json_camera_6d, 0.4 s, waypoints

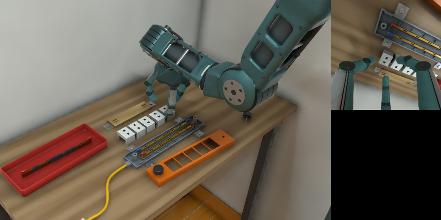R 2 -23 1142, -15 70 70, -79 35 -51, 58, tips 0 -37 153, 32 19 153, -33 19 153. Base. Camera 733, 5 -79 -61
{"arm": {"position": [0.002, -0.023, 1.142], "rotation": [0.596, 0.629, -0.499, -0.790, 0.347, -0.506], "gripper": 0.058, "thumb": [0.000, -0.037, 0.153], "index": [0.032, 0.019, 0.153], "middle": [-0.033, 0.019, 0.153]}, "base": [0.000, 0.000, 0.000]}

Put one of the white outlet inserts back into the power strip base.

{"arm": {"position": [0.010, -0.025, 1.149], "rotation": [0.700, 0.466, -0.541, -0.712, 0.396, -0.579], "gripper": 0.058, "thumb": [0.000, -0.037, 0.153], "index": [0.032, 0.019, 0.153], "middle": [-0.032, 0.019, 0.153]}, "base": [0.000, 0.000, 0.000]}
